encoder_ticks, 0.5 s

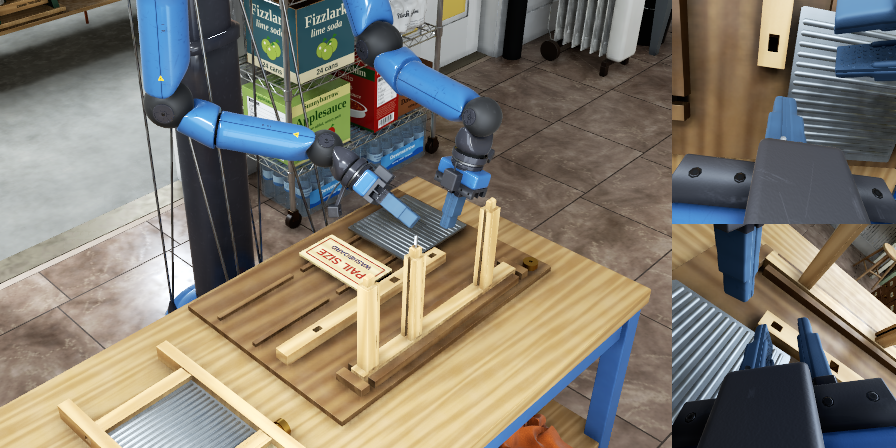R joints -37 -12 91 -57 -32 26, 494 -27 96, 89 12 -44, 38 -73 58, 29. L joints -14 23 67 17 -91 -83, 539 40 76, -8 -27 -96, -99 12 5, 0. Torso joints 745. Base. Camera 1328 -1192 1055, -55 62 -56, 75 66 -1
1628,1916,3089,1405,1686,2345,29,1894,2305,2814,2237,1016,1106,0,745,0,0,2048

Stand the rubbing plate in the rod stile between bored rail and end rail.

1578,1824,3087,1085,1779,2478,29,1896,2253,2847,2274,1075,1114,0,745,0,0,2048
